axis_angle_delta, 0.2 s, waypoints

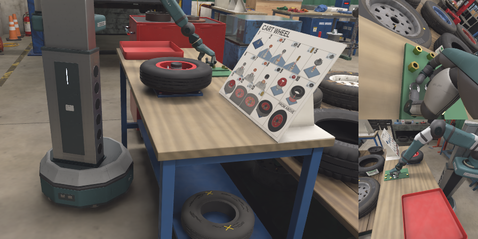R 139 -691 814, 7 -1 -100, -1 -100 1, 8, tips 18 27 107, 19 58 108, 7 43 66. Base. Camera -1696 -858 1261, 91 15 -39, 19 -98 5

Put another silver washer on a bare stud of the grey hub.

position: -2.3 1.6 7.0; rotation: -0.20 -0.20 0.96 0.9; gripper: 0.0; thumb: 0.0 0.2 -0.1; index: 0.0 -0.4 -0.2; middle: 0.0 0.1 -0.2
base: 0.0 0.0 0.0
